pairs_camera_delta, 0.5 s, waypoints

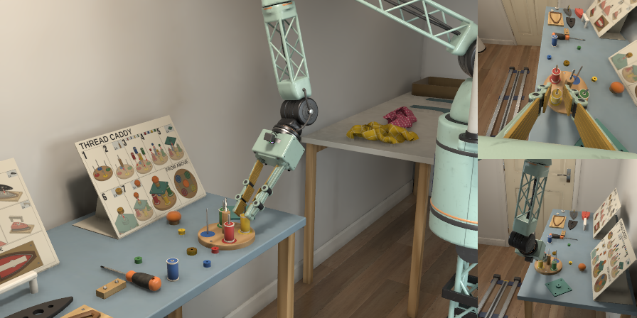R 20 142 1690, -47 84 -26, -72 -20 66, 33. Base. Camera 713, -1 -96 -29

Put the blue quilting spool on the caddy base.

position x=-19 y=-69 z=-47 rotation rx=+1.1 ry=+0.1 rz=-1.3 grip=+14 | base forward=+0 left=+0 turn_left=+0.0
